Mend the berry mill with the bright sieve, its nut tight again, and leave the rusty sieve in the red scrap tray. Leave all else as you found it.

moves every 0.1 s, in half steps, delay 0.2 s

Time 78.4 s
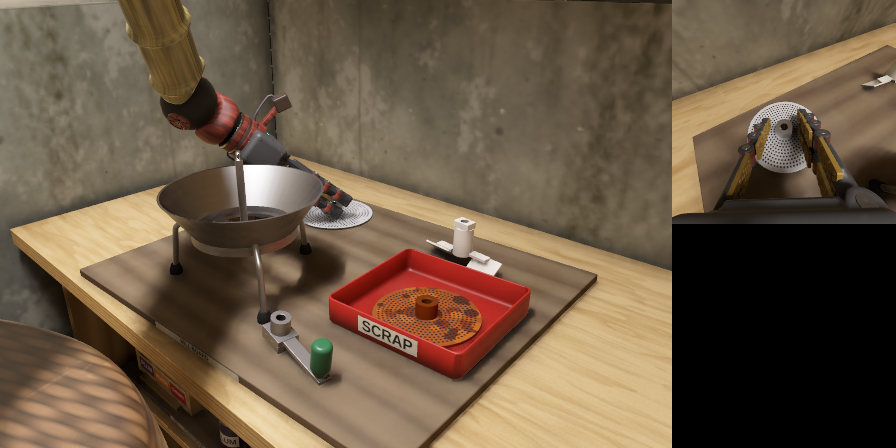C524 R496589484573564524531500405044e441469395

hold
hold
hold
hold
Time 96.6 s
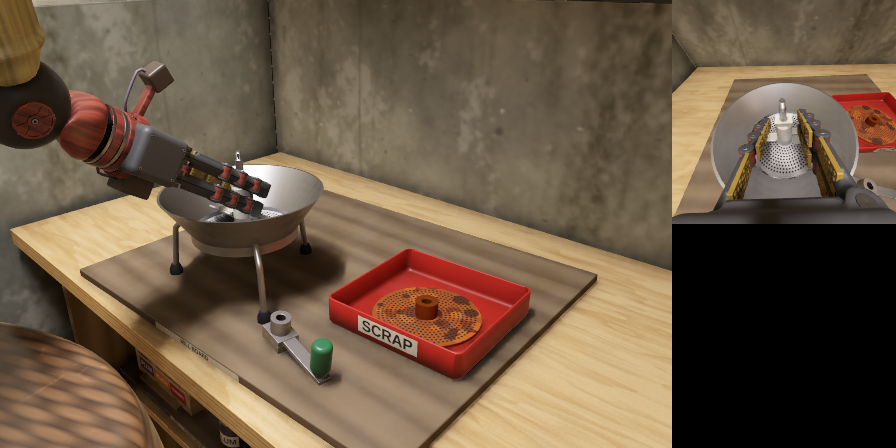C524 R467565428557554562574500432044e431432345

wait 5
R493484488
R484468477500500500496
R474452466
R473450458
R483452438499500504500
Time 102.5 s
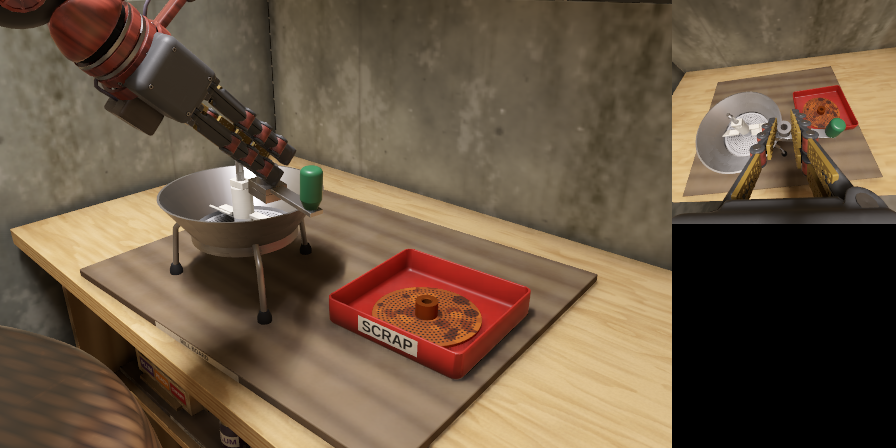C524 R478543402551566556570507429022e438409310

R458472595496484495500
R465486585496486495500
R477506559
R489516531501494498500
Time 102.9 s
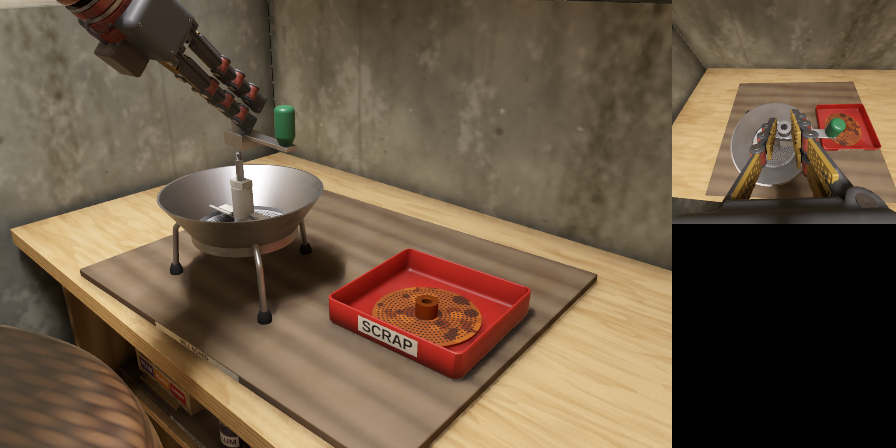C524 R470536421547566559578501437022e436405318

R497512508
R501502498
hold
hold
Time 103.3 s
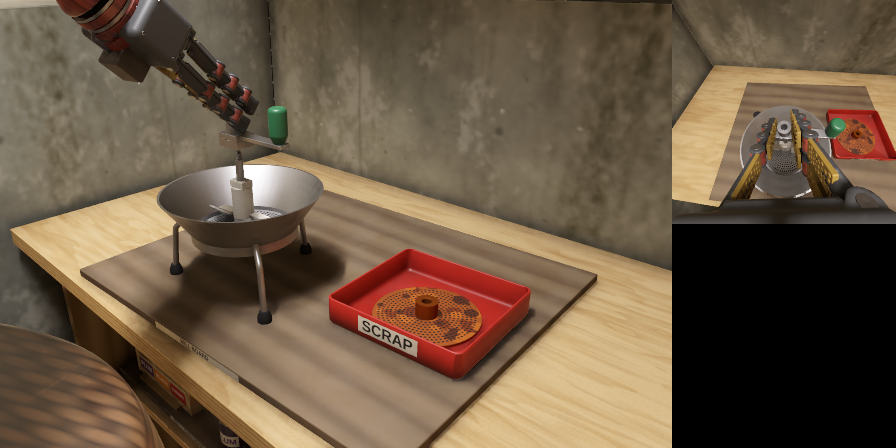C524 R467538428546566560580500440022e436407326

hold
hold
R501510496498502499500
R501522496497502501500
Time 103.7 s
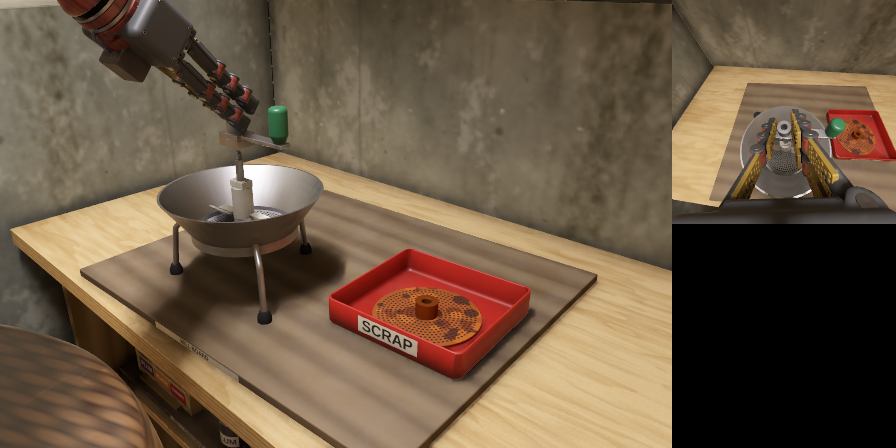C524 R467538428545566560580500440022e436408326

R502528497
R501526498
R502522497
R501520496
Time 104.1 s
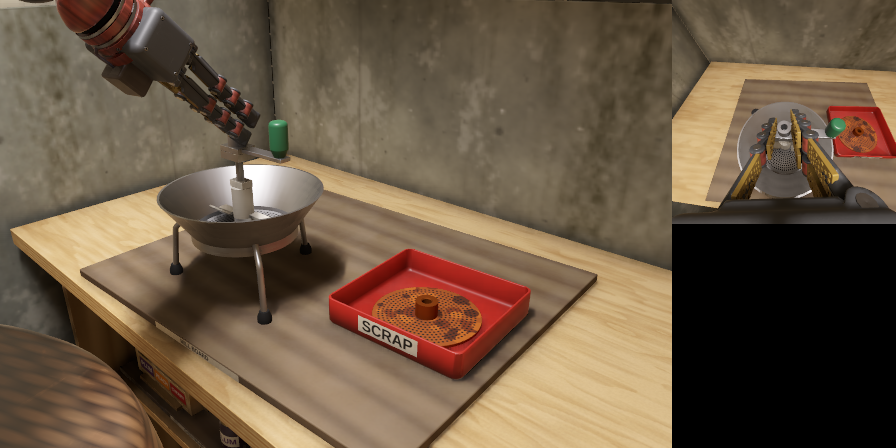C524 R467543428546567559579499439022e436409330

R501512496
hold
hold
hold
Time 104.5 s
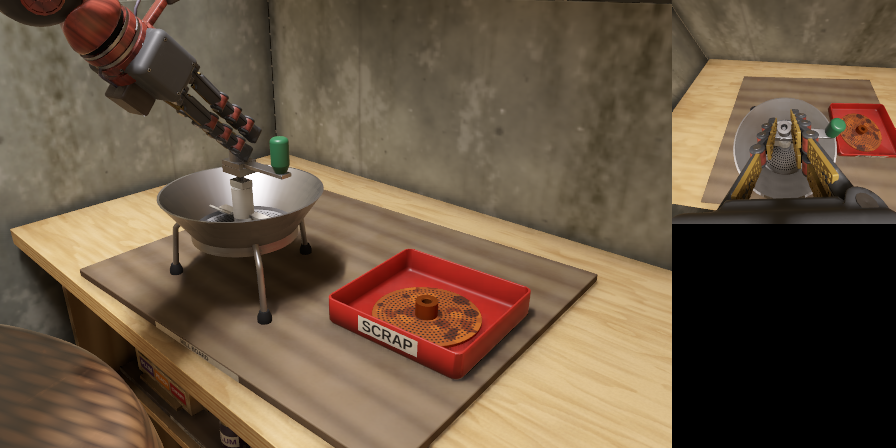C524 R467547428546566559579500439022e436412333

R502508497
R501518498
R502524497
R501518498
R501508496
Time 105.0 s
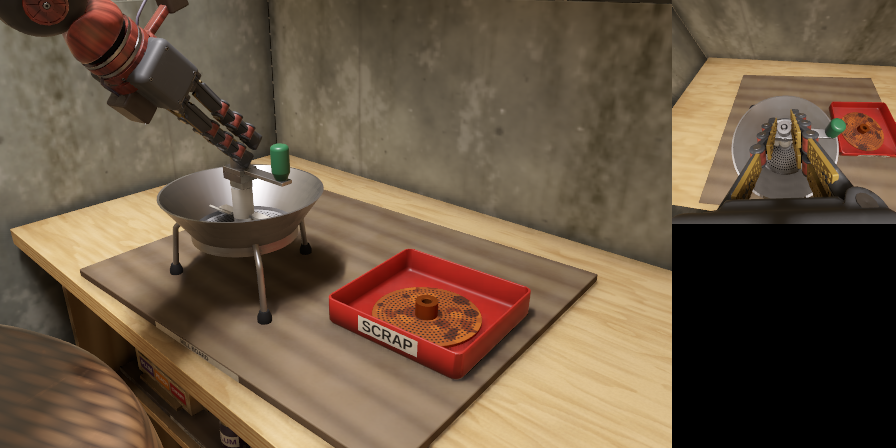C524 R467550428546567559579500439022e436413334

R501500496
hold
hold
R502498497500500500518
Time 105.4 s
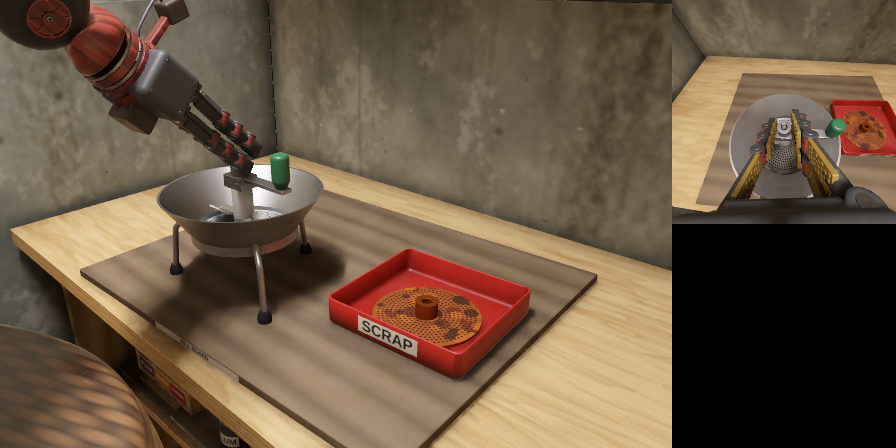C524 R467552428546566559579500439022e436415336

hold
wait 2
R501498498
hold
hold
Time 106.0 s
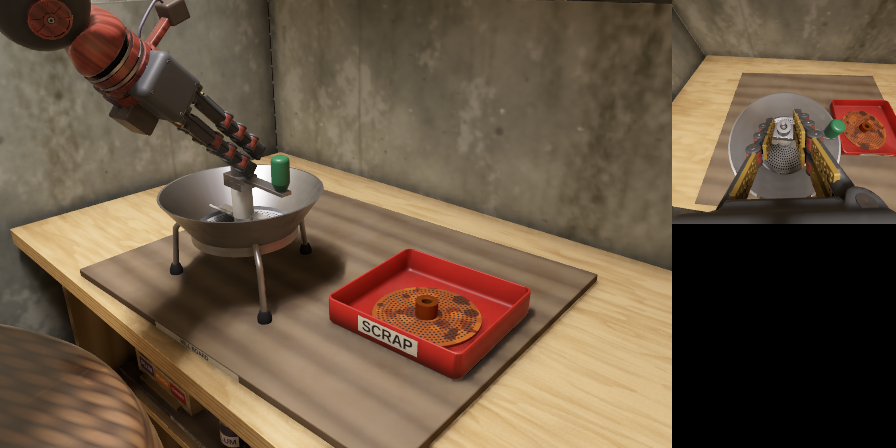C524 R467552428546566559579500439034e436415336

hold
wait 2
R493480488
R486462478500500500508
R478446471
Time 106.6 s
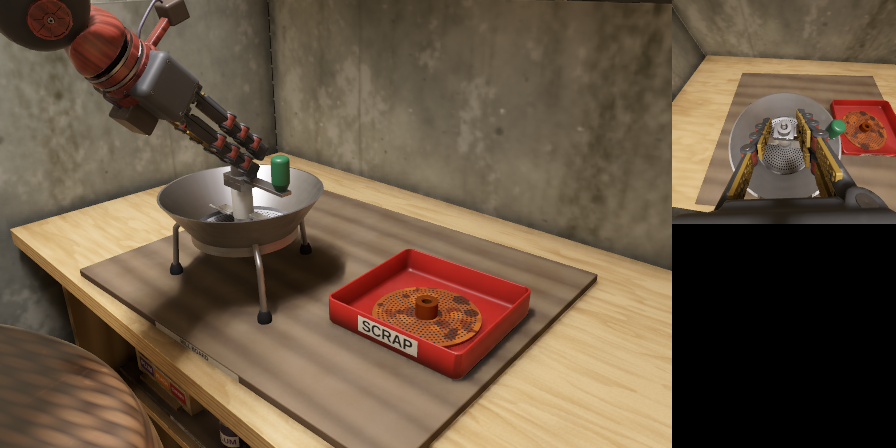C524 R467552428546566559579499439040e436415336

R478442476499498502500
R482442512492496504500
R487450552484492509500
R498474578477492513500
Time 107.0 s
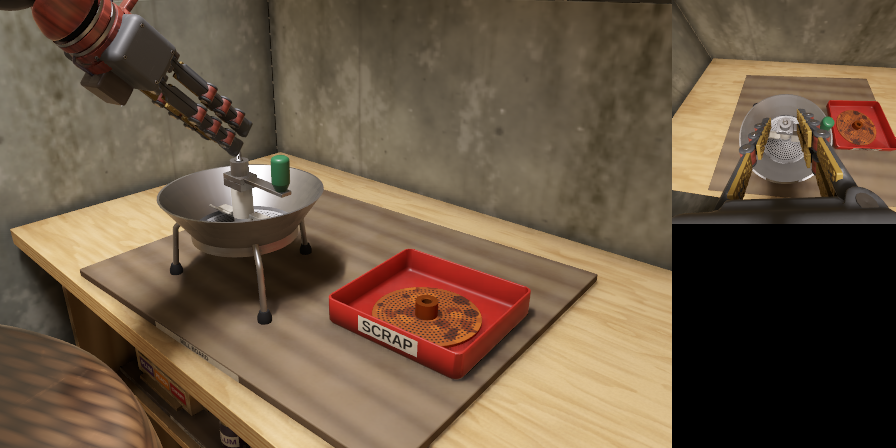C524 R463542423545567559580500440045e434409327

R507498584476492515500e516494570
R513514578476494515500e520512578
R513516571478494514500
R514522565478494514500
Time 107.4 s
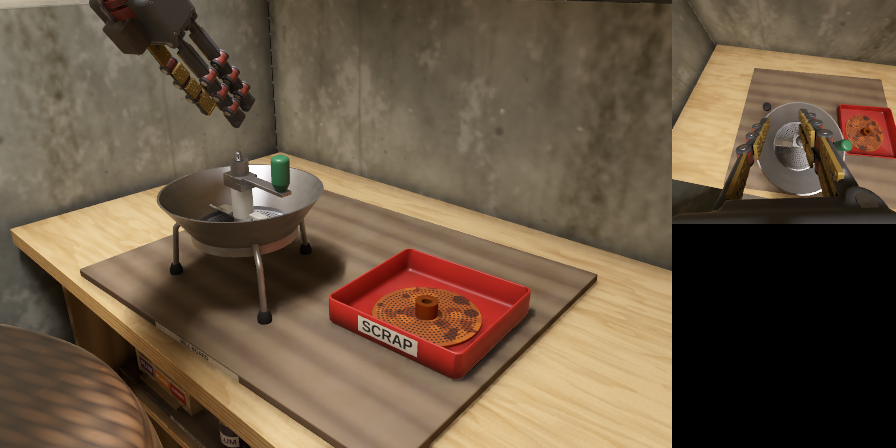C524 R462539439536579550583498444048e436404335

R516532566477494516500
R517540569476494515500
R516548570475494517500
R515560568472492517500
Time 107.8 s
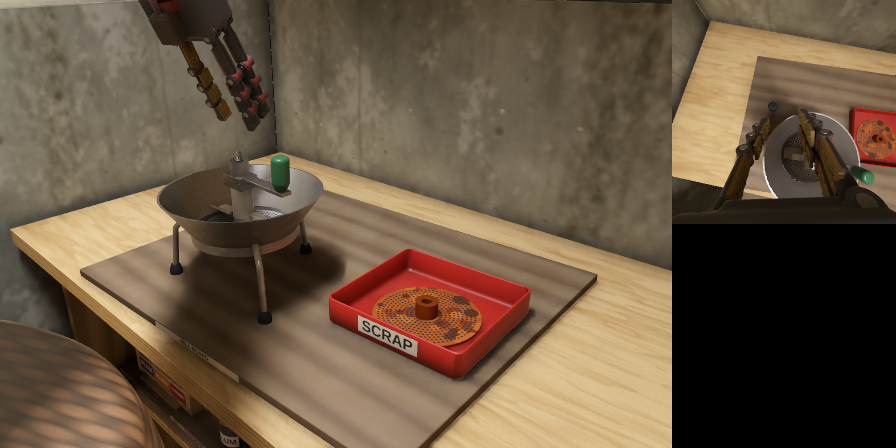C524 R465545453525590536585497447048e441408352

R513572564471492519500
R509582552470492521500
R506586538472492520500
R503584521477494516500
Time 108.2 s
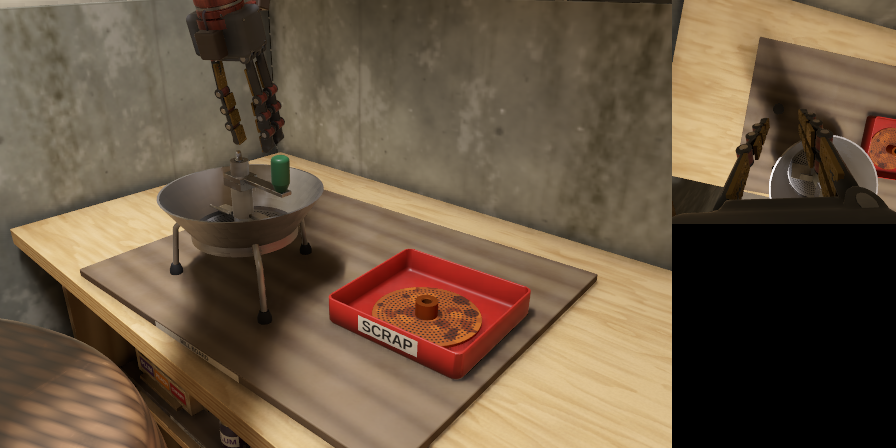C524 R468558468512598517588497452048e447422372

R502572508482494512500
R500552500490496508500
R501530498495498504500
R501510496
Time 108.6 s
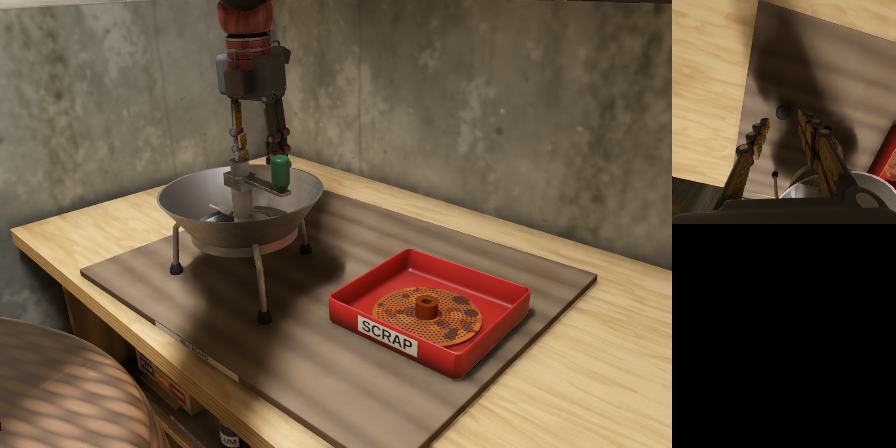C524 R469575472501600501590499456048e452441387

hold
hold
hold
R501516498
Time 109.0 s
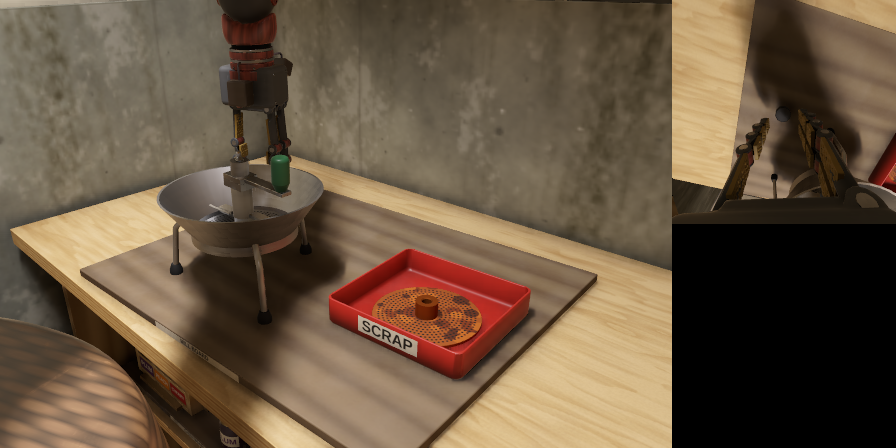C524 R469578472500600500590500457048e453444390

R501536498
R499554497
R500552500502500501500
R499544497
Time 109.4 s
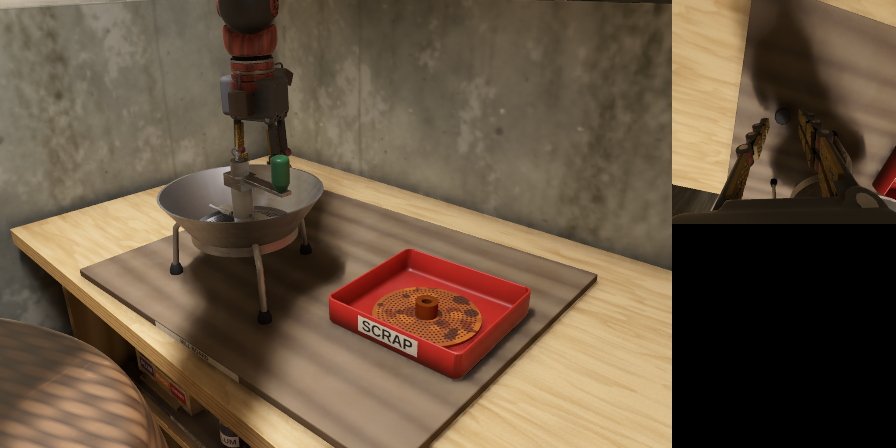C524 R469583472500600499590499457048e453447391

R501528496
R501512496
hold
hold
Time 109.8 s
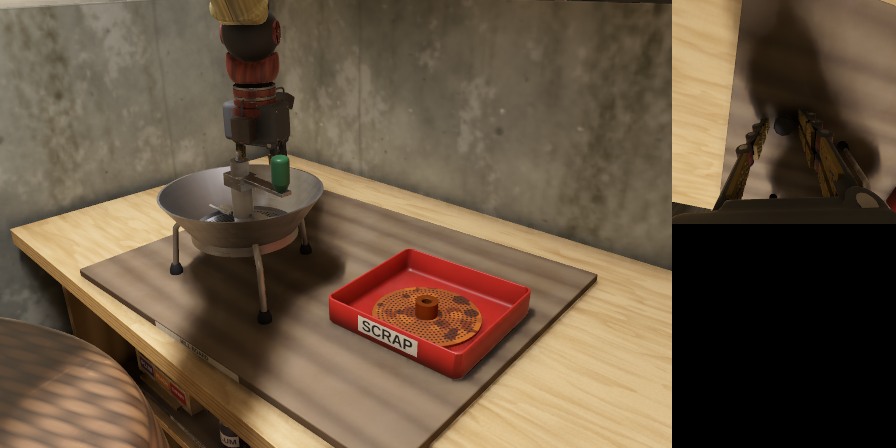C524 R468591473500600500590500457048e454452394

R501496498500500500470
hold
hold
hold
hold
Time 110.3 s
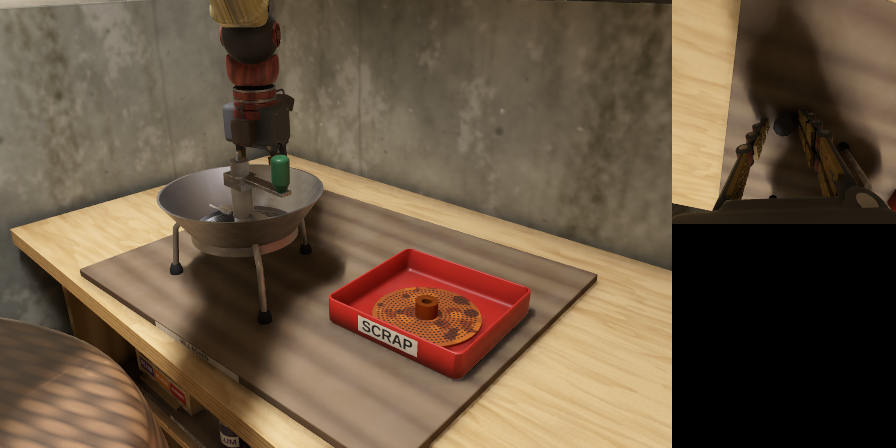C524 R468592472500600500590500457048e454453395

hold
hold
hold
hold
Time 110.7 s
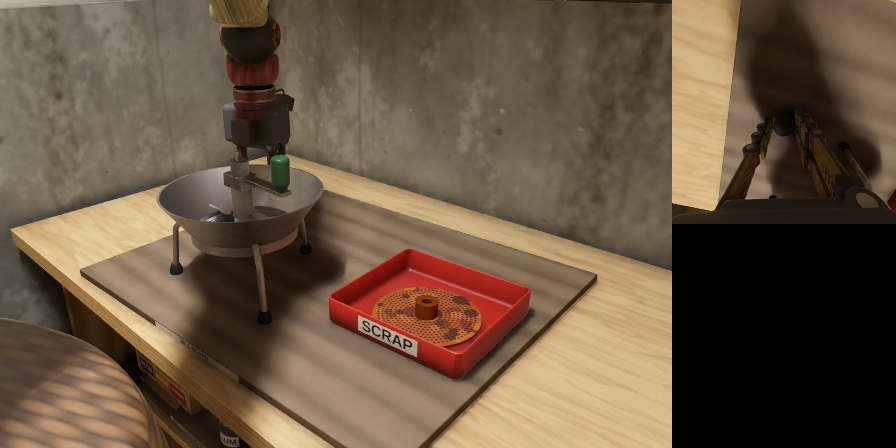C524 R468592472500600500590500457032e454453394

hold
hold
hold
hold
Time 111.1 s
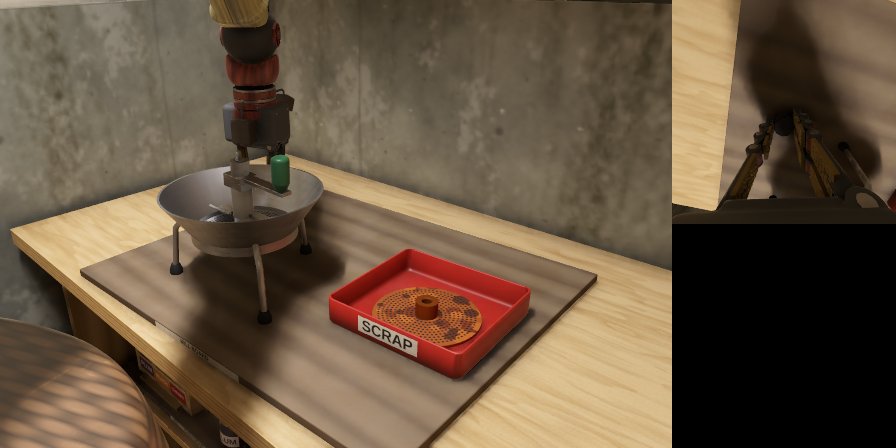C524 R468592472500600500590500457030e454453394

hold
R501476496
R501454496
R501424498
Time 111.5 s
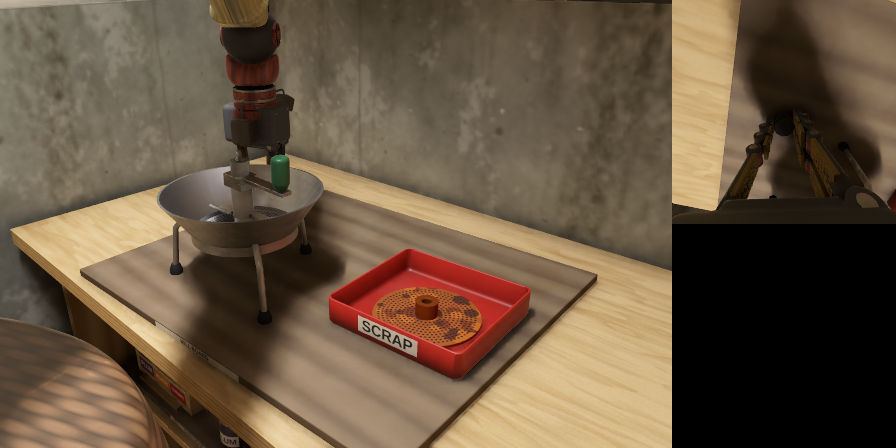C524 R468592472500600500590500457029e454453394

R502406494500498500500
R503394492
R504392483
R505394474501500498500
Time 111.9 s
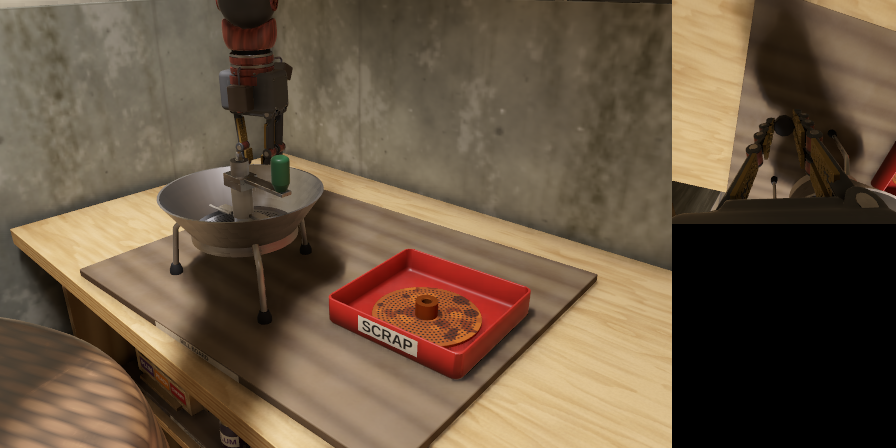C524 R468577472500600501590500457029e453445390

R507398461
R504408443
R504418428498500499500
R504430418
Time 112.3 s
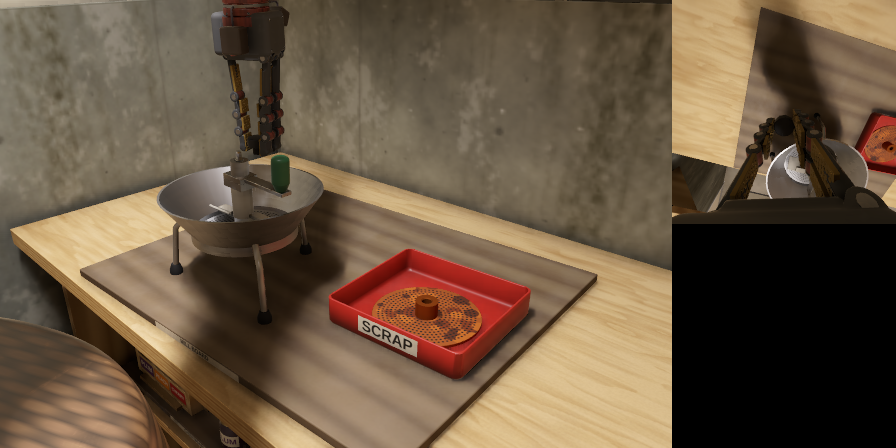C524 R469557466501600502590500457029e452431380

R502440410
R499454401498502499500
R497468397
R495486403
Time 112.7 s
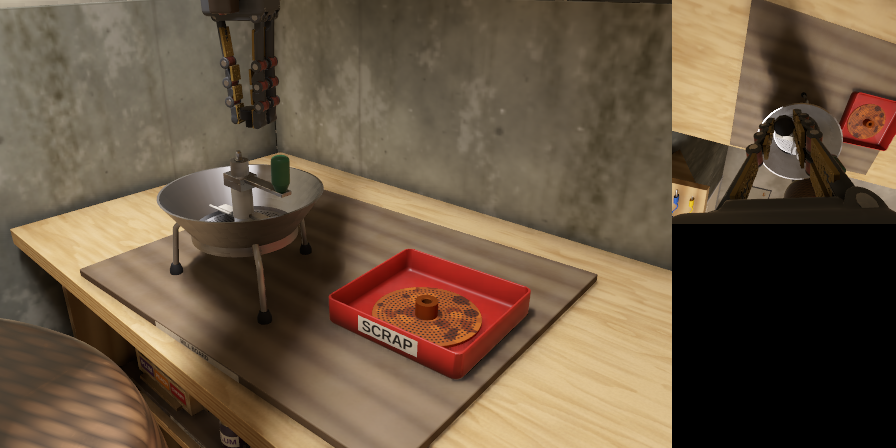C524 R469543450502600502590499457029e450417365

R495502417
R497516443500500500500
R499518468
R500512486
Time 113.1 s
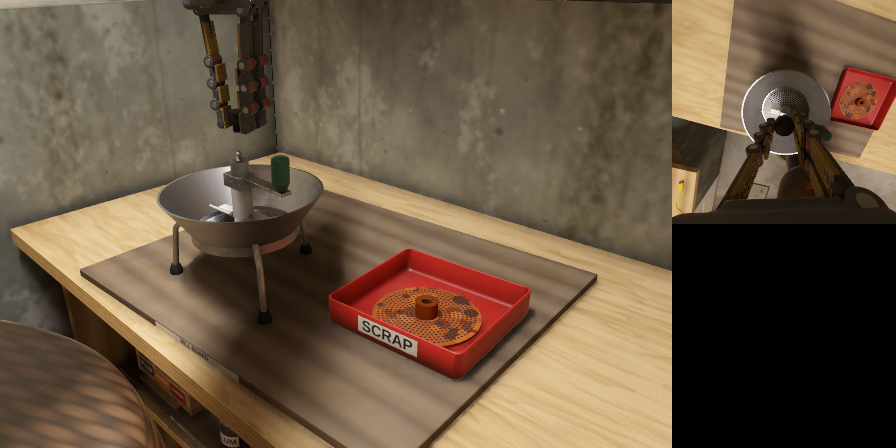C524 R468542432502600502590499457029e449408352

hold
R499498497
hold
hold
